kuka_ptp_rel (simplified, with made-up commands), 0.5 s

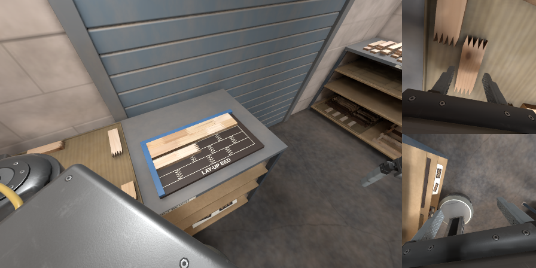R joints 119 42 -122 108 -73 17 152, 506 -330 231, 0 0 -100, 0 -100 0, 110. L joints 83 118 -114 70 -63 13 -76, 9 804 64, 0 0 -100, 86 -52 -1, 58. Torso joints 803. Base. Head 29 49. Camera 119 38 647, 58 32 -75, 48 -88 0

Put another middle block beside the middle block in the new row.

R: PTP_REL {A1 0.00, A2 0.09, A3 -0.02, A4 0.02, A5 0.02, A6 -0.03, A7 -0.07}
L: PTP_REL {A1 5.32, A2 -1.78, A3 -10.15, A4 -2.26, A5 5.72, A6 0.39, A7 0.85}
